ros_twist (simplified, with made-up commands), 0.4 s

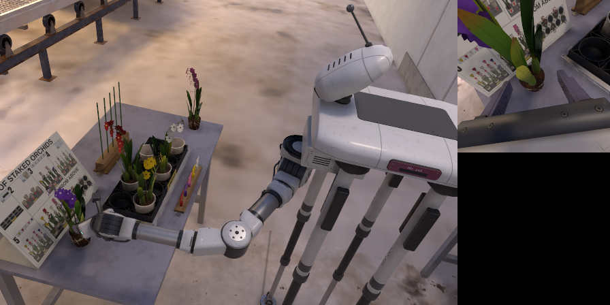R 891 296 141, 65 -42 -63, -54 -84 1, 80. Base. Camera 376 998 1107, 9 -79 -61, -97 -20 13

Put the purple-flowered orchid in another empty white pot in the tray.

twist: {linear: {x: 0.010, y: 0.016, z: 0.001}, angular: {x: 0.01, y: 0.01, z: 0.10}}
gripper: {position: 0.080}
cmd_vel: {linear: {x: 0.000, y: 0.000}, angular: {z: 0.000}}
